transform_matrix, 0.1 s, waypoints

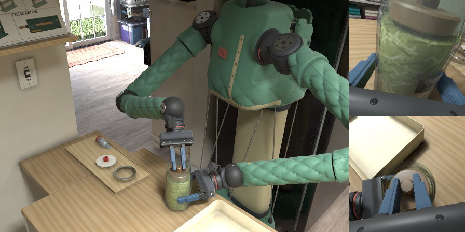R 644 299 167, 32 63 -70, 89 -45 0, 21. L 644 297 61, 89 -41 -19, -42 -91 0, 91. Base. Camera 1210 1044 874, -52 -71 -48, -81 58 2
right matrix: 0.317 0.893 0.320 0.644 0.629 -0.450 0.634 0.299 0.710 0.000 -0.705 0.167; gripper: 0.021
left matrix: 0.172 -0.419 0.891 0.644 -0.076 -0.908 -0.412 0.297 0.982 0.003 -0.188 0.061; gripper: 0.091
base: 0.000 0.000 0.000

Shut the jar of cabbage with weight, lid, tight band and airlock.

right matrix: 0.329 0.888 0.322 0.644 0.632 -0.460 0.624 0.299 0.702 -0.002 -0.712 0.163; gripper: 0.001
left matrix: 0.176 -0.416 0.892 0.644 -0.081 -0.909 -0.408 0.297 0.981 0.000 -0.194 0.061; gripper: 0.070
